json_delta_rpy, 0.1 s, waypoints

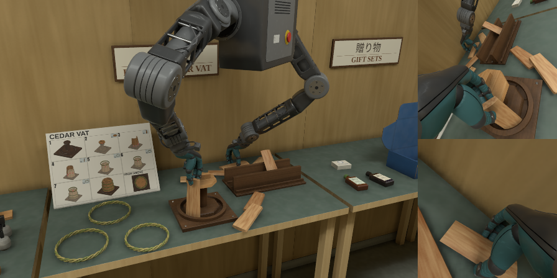R 219 -295 14, 1 0 -100, 86 -51 1, 49, tips 14 7 124, 24 71 125, 6 72 125, -10 41 62. L 128 207 162, -3 7 -100, -12 99 7, 17, tips 15 -31 123, 24 -64 125, 6 -63 124, -10 -43 56. Base. Camera -464 1096 692, 48 -81 -33, -86 -51 -1

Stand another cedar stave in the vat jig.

{"right": {"position": {"x": -1.2, "y": -0.9, "z": -2.2}, "rotation": {"roll": -0.1, "pitch": -0.1, "yaw": 0.0}, "grip": 0.36, "thumb": {"thumb_x": 1.1, "thumb_y": 13.9, "thumb_z": -0.1}, "index": {"index_x": -0.6, "index_y": -6.0, "index_z": -1.0}, "middle": {"middle_x": -0.1, "middle_y": -4.9, "middle_z": -1.1}, "ring": {"ring_x": 0.0, "ring_y": 0.0, "ring_z": -4.1}}, "left": {"position": {"x": 1.0, "y": -0.1, "z": 0.0}, "rotation": {"roll": 0.3, "pitch": -0.1, "yaw": 0.1}, "grip": 0.22, "thumb": {"thumb_x": 0.1, "thumb_y": -0.8, "thumb_z": 0.0}, "index": {"index_x": 0.2, "index_y": 0.9, "index_z": 0.0}, "middle": {"middle_x": 0.0, "middle_y": -9.0, "middle_z": 2.0}, "ring": {"ring_x": 0.0, "ring_y": 0.9, "ring_z": 0.0}}, "base": {"forward": 0.2, "left": -0.3, "turn_left": 0.0}}
